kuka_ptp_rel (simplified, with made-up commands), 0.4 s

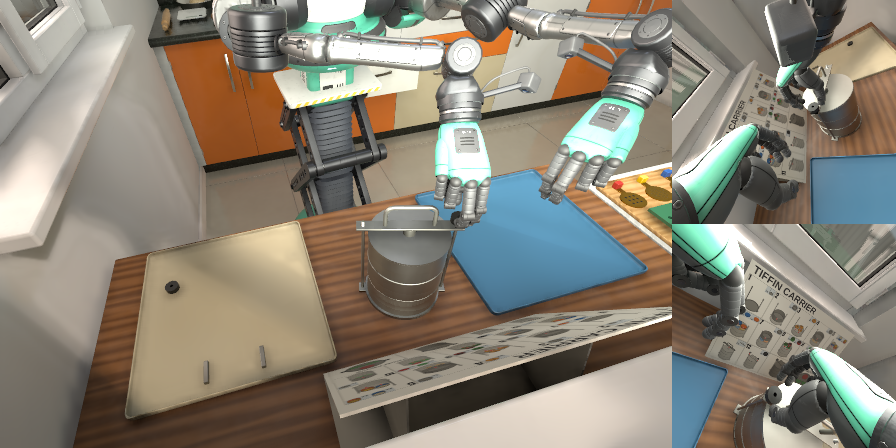R joints 101 7 -96 63 60 -79 81, 650 0 224, 0 -1 -100, 94 -35 1, 35, tips 15 22 125, 24 71 126, 6 72 126, -10 41 66, -22 39 60. L joints 93 8 -37 17 72 -83 -64, 692 146 253, 0 -1 -100, -40 92 -1, 33, tips 15 -23 124, 24 -71 125, 6 -71 125, -10 -40 66, -21 -39 60. Torso joints 254. Base. Camera 987 -325 624, -68 22 -70, 35 94 -5

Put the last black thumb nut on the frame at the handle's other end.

R: PTP_REL {A1 2.64, A2 16.27, A3 2.77, A4 18.44, A5 0.59, A6 -0.89, A7 -4.43}
L: PTP_REL {A1 -8.84, A2 7.04, A3 -0.68, A4 24.11, A5 -3.65, A6 1.76, A7 21.97}
L: GRIP(33.8)
